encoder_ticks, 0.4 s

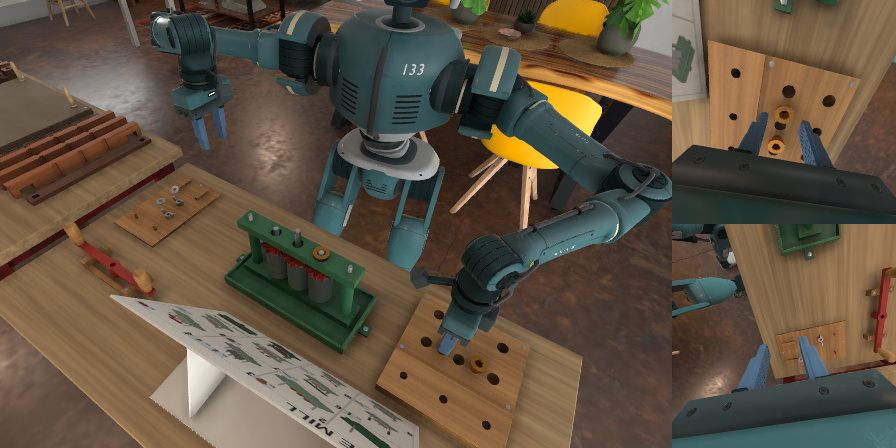R joints 98 79 -75 131 -74 105 -26, 310 -306 1028, 1 0 -100, 99 -16 1, 41. L joints 81 55 -86 100 84 -87 -55, 471 277 880, 1 0 -100, -99 16 -1, 44. Torso joints 357. Base. Camera 846 181 1475, -66 -24 -72, -38 92 5
3160,2947,1197,3541,1208,3247,1747,41,2970,2675,1068,3181,3004,1057,1422,44,357,0,0,2048

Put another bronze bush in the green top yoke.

3159,2946,1196,3541,1207,3247,1748,41,2958,2672,1065,3172,3001,1065,1418,44,357,0,0,2048
